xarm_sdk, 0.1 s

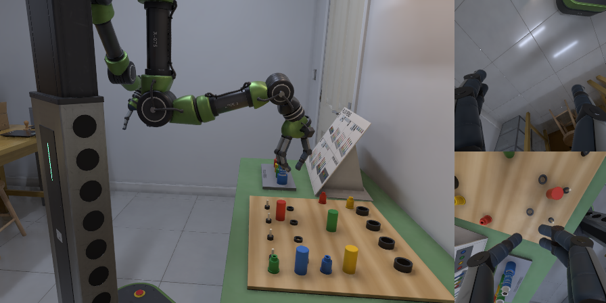R 342 -482 146, -5 -1 -100, -92 39 4, 25, tips 0 -21 145, 12 21 146, -12 21 146. L 442 593 98, 0 0 -100, -100 0 0, 126, tips 0 75 145, 12 -74 147, -12 -74 147. Base. Camera -451 -983 433, 69 68 -26, 70 -71 2
right.set_servo_cartesian([342.4, -481.9, 146.3, 177.4, -1.4, -112.8])
right.set_gripper_position(168)
right.move_thumb(0.0, -21.3, 145.5)
right.move_index(11.5, 20.7, 146.5)
right.move_middle(-11.5, 20.8, 146.4)
left.set_servo_cartesian([442.1, 593.1, 98.2, 179.9, -0.1, -90.0])
left.set_gripper_position(850)
left.move_thumb(0.0, 75.2, 145.4)
left.move_index(11.5, -74.1, 146.5)
left.move_middle(-11.5, -74.1, 146.5)
base.move(0.0, 0.0, 0.0)

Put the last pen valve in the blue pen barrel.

right.set_servo_cartesian([286.9, -530.9, 134.2, 178.0, -1.6, -123.0])
right.set_gripper_position(167)
right.move_thumb(0.0, -21.7, 145.6)
right.move_index(11.5, 21.2, 146.4)
right.move_middle(-11.5, 21.3, 146.2)
left.set_servo_cartesian([442.0, 593.2, 98.2, 179.9, 0.0, -90.0])
base.move(-0.1, 0.1, 0.0)
